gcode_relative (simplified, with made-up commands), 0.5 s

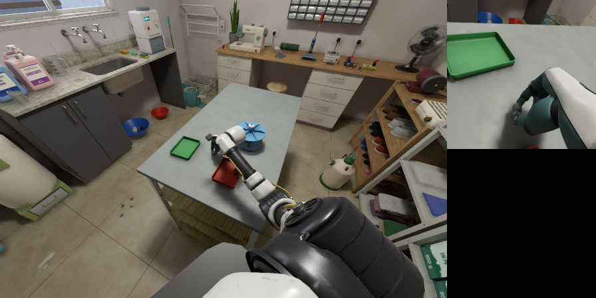R 545 -368 879, 11 27 -96, 94 -35 1, 3, tips 15 34 124, 16 60 125, 7 45 63, -10 42 56, -22 42 51. Base. Head -38 45. Camera 63 -55 1493, 55 -43 -72, -61 -79 1

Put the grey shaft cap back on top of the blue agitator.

G91 G1 X-1.3 Y-2.0 Z-4.6 A14.6 B-4.9 C-2.3 S0.0
